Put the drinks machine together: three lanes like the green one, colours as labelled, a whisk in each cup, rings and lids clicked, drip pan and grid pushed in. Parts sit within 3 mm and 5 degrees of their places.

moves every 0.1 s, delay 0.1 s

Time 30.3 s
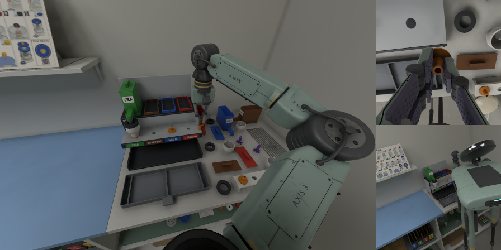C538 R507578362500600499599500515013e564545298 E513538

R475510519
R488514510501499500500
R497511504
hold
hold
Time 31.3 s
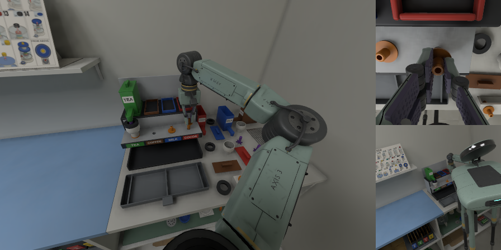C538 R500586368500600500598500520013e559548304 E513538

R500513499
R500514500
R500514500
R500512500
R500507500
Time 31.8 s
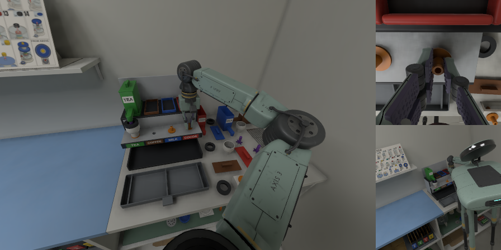C538 R500593368500600500598500520013e561551304 E513538

R500503500
hold
hold
R500500500500500500516
hold
hold
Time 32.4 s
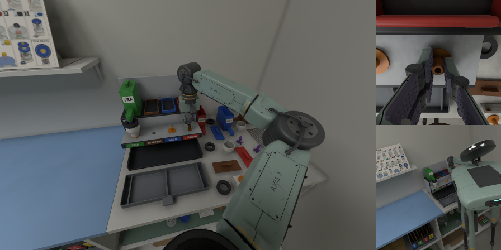C538 R500594368500600500598500520018e561552304 E513538

R500500500
hold
hold
R500493500
R500481500
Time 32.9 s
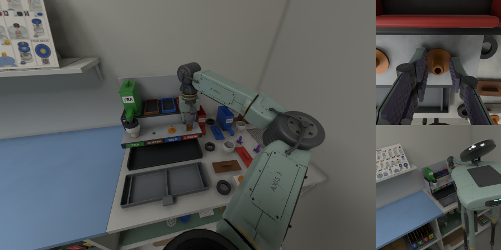C538 R500594368500600500598500520029e562552304 E513538

R503474496
R510476490
R521484480500501500505e516491478
R532492468500502500500
R540500460499504500500
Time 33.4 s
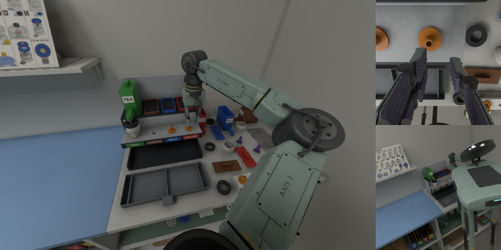C538 R506583362500600501598500519032e564547300 E513538

R542506459499505500500
R543511459499506500500
R544515458499507500500
R544517459499508500500e525504441
R543518461499508500500e519498438
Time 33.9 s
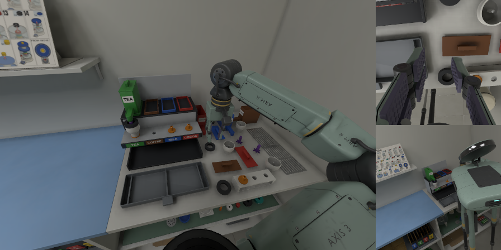C538 R530589338500600501600500507034e584552268 E513538

R543518461499507500500e516506440
R542520461499506500500e514518444
R540523464499506500500e510521448
R537526467499505500500
R527526475499504500500
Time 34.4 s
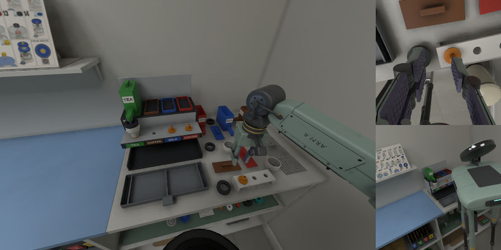C538 R550599320499600501600501496034e589558243 E513538

R515525486
R505519495
R501509499
hold
hold
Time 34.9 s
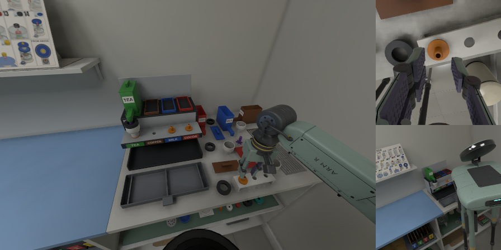C538 R556608314500600500600500494034e591566233 E513538

hold
R500508500
R500516500
R500520500
R499519500
R499517500
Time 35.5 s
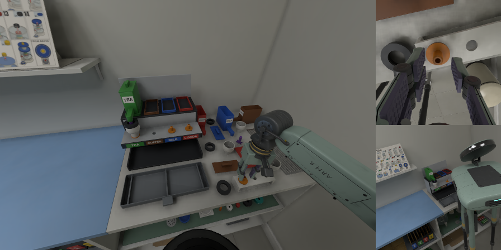C538 R556615314500600500600500494034e591570232 E513538

R500514500
R500508500
R500503500
R500500500
R500500500500500499475
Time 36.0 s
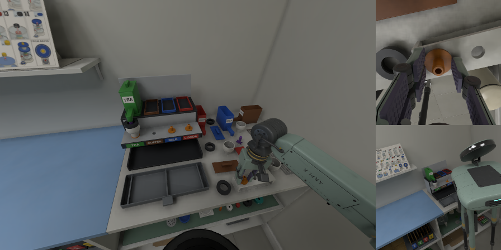C538 R556620314500600500600500494034e591572232 E513538

hold
hold
hold
hold
hold
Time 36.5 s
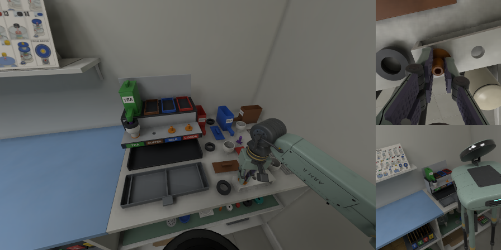C538 R556620314500600500600500494014e591571232 E513538

hold
R500500500500500500495
hold
hold
hold
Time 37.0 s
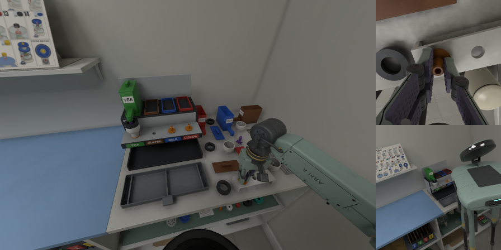C538 R556620314500600500600500494013e591571232 E513538

hold
R500489500
R500478500
R500469500
R497465501
R486462506
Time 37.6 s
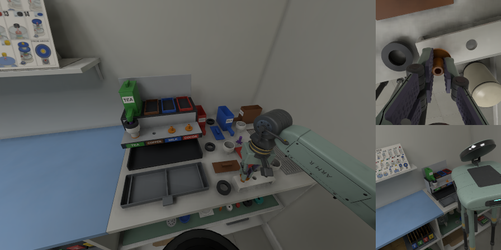C538 R556610314501600500600499494013e591567233 E513538

R473464512e496473525
R460467519500499500500e493468536
R452473522500497501500
R447475523500496501500
R448479523500496501500
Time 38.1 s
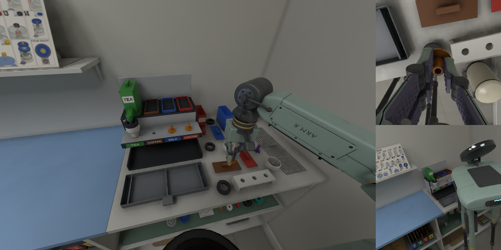C538 R537592322501600500600499496013e588553248 E513538

R446480524501495500500e480475549
R446482525501494500500e476476548
R446483524500494501500e472478547
R446484525500494501500e471490553
R446485525501494500500e469499555
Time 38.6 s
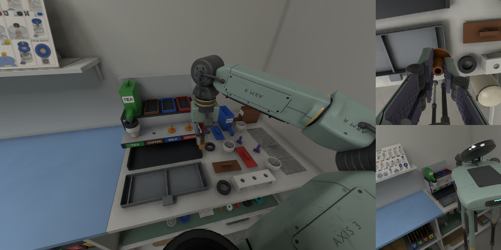C538 R509582335500600499600500506013e576540274 E513538

R445487525501494500500
R445489525501495500500
R445491526501495501500e458502546
R446496526501495501500e456508545
R447502527500496501500
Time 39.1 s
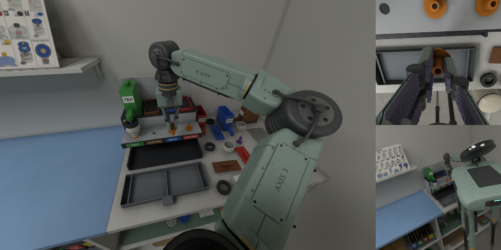C538 R480576349500600500599500516013e556538301 E513538

R449506525501497500500
R457510521
R472515515
R487517508
R497512503
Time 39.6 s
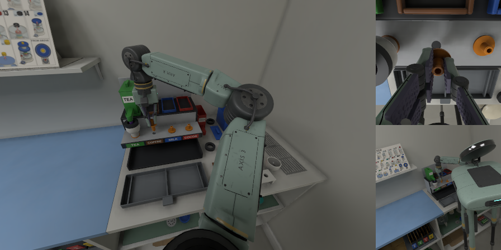C538 R458582359501600500598499520013e535541317 E513538

hold
hold
hold
hold
R501505500
R501510500
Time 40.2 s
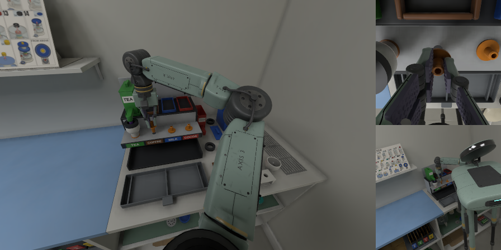C538 R458583360500600501598500520013e535542317 E513538

R500513500
R500513500
R500514500
R500514500
R500513500
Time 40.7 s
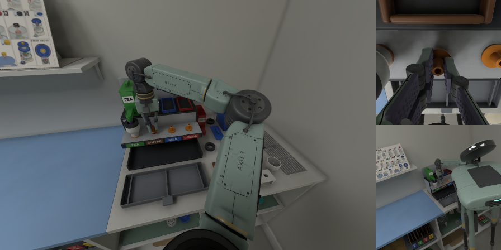C538 R458591359500600500598499520013e537545318 E513538

R500512500
R500508500
hold
hold
R500500500500500500516
hold
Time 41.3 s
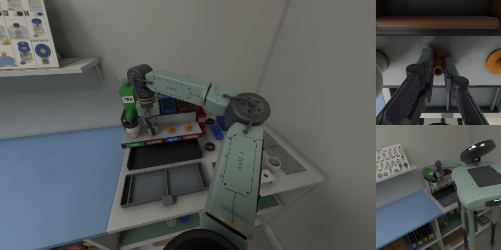C538 R458594360500600500598500520013e537547319 E513538

hold
hold
R500500500
hold
R500493500
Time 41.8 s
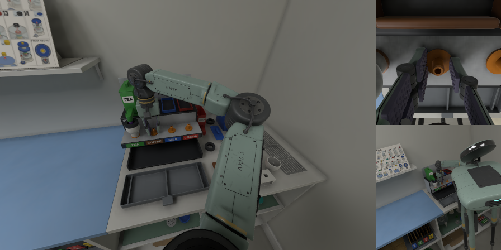C538 R458594360500600500598500520029e537547318 E513538

R500479500
R507472498500500500540
R520475496500501500540
R536483493500504500540
R551492489500506500540e540495474
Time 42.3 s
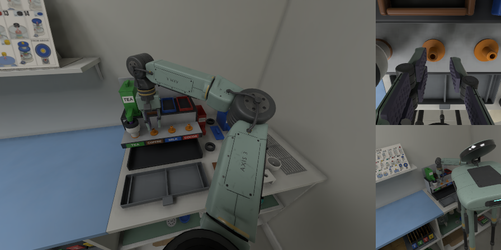C538 R464583358500600501598500518036e542542314 E513538

R560498487500507500538
R564502486499509500500
R564505487499510500500
R563506488499510500500
R563507487500511500500
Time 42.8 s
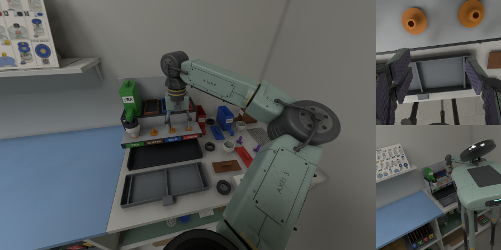C538 R495584351500600501600500503078e567545295 E513538

R562510487499511499500e533508458
R563511487499511499500
R562511488499511500500
R562511489500512500500
R564513489500512499500e519511459
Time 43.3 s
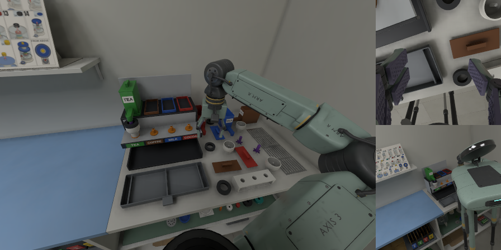C538 R528589345499600500599501483078e582552272 E513538

R562512489499511499500e512497457
R563512489499511499500e509495459
R561512489500510499500e508503466
R563514490500510500500e508510471
R562514491500509500500
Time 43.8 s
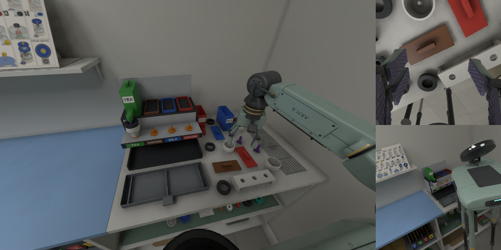C538 R558595339500600500594500465078e587553256 E513538

R563515490500508499500
R560517491500506499500
R556521492
R541523495500501499500
R524525497
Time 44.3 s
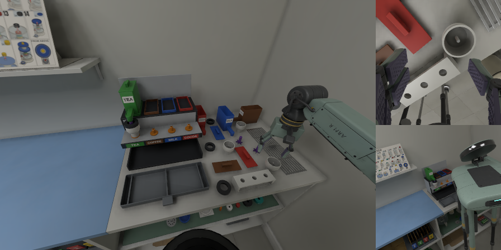C538 R592605334499600500589501454078e590561245 E513538

R510519499
R502509500
hold
hold
hold
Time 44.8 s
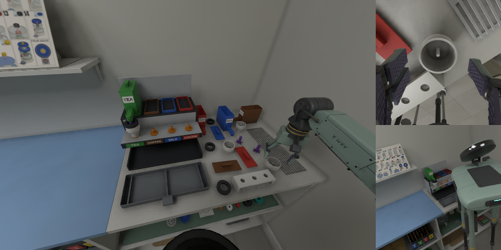C538 R597611333500600500589500454078e591564244 E513538

hold
R500511500
R500522500
R500527500
R500523500
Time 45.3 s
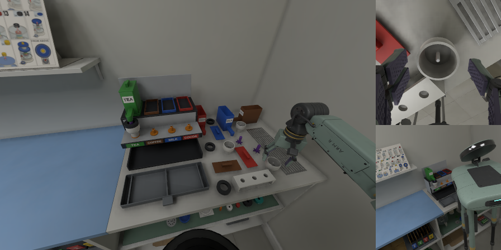C538 R597618333500600500589500454078e591568243 E513538

R500513500
hold
R500500500
R500500500500500500473
hold
hold
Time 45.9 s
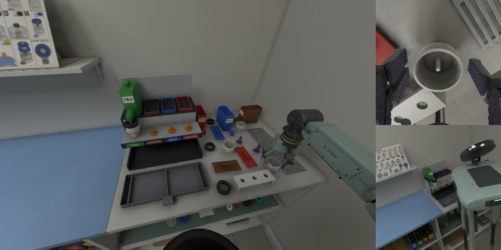C538 R597622333500600500589500454073e592569243 E513538

hold
hold
hold
hold
R500500500500500500492
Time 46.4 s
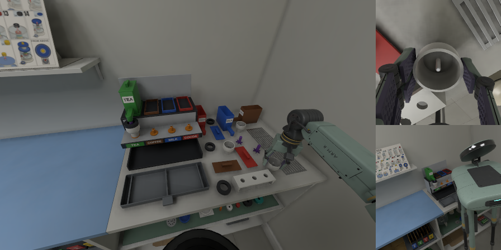C538 R597622333500600500589500454056e592569243 E513538

hold
hold
hold
hold
R497487501
R492473502
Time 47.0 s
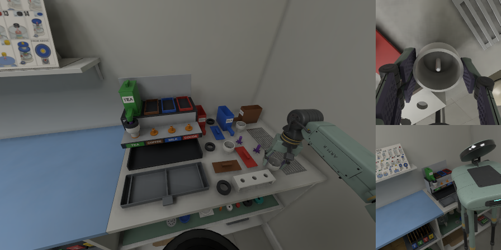C538 R596620333500600500589500454056e591568243 E513538

R478464504500499500500
R463464507500497500500
R452467510500494500500
R447470512500492500500
R446474512499491501500
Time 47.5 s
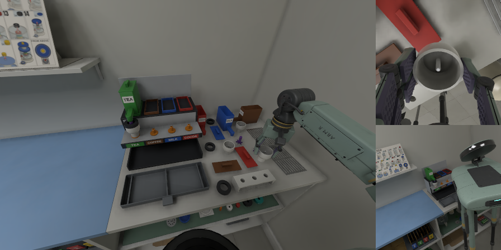C538 R580604337501600500591500459056e590560247 E513538

R445474512500490501500
R445475512500489501500
R443476513500489500500
R445478514500489500500
R443478515500488501500
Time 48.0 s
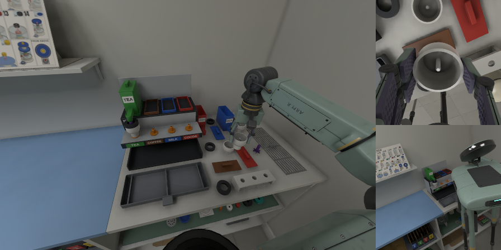C538 R547589344501600500598499479056e584550265 E513538

R443478515500487501500e481483536
R444480514500488500500e478482535
R444482514500489500500e476485536
R442483515500488501500e473487538
R442485517501489501500
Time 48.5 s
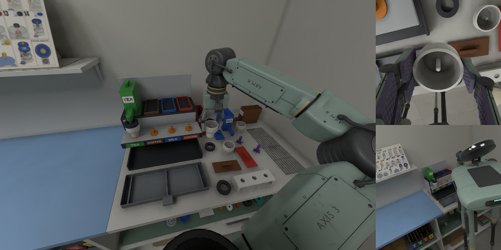C538 R517579352501600500600499501056e572542285 E513538

R441486517501490501500
R442488517500490500500
R443490518500491500500
R447495517501493500500
R455500514501496501500
